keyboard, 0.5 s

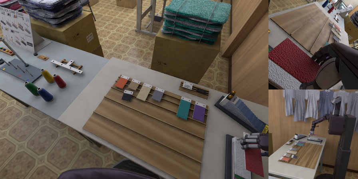R 480 544 87, 0 100 -1, -90 0 43, 54, tips 12 7 105, 18 73 105, 3 73 105, -11 74 102, -24 69 91. Base. Head 15 54. Camera 1437, 0 81 58, 100 0 0

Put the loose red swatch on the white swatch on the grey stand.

> d6 f7 s3 x15
